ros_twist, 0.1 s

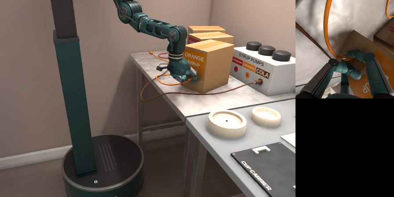R 381 -341 870, 60 20 -78, 74 25 63, 25, tips 0 30 106, 14 8 150, -15 8 150. Base. Camera -138 -1219 1290, 31 84 -45, 94 -34 0

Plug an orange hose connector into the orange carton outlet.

twist: {linear: {x: 0.000, y: 0.000, z: 0.000}, angular: {x: 0.00, y: 0.00, z: 0.00}}
gripper: {position: 0.040}
thumb: {thumb_x: 0.000, thumb_y: 0.000, thumb_z: 0.000}
index: {index_x: 0.000, index_y: 0.000, index_z: 0.000}
middle: {middle_x: 0.000, middle_y: 0.000, middle_z: 0.000}
cmd_vel: {linear: {x: 0.000, y: 0.000}, angular: {z: 0.00}}
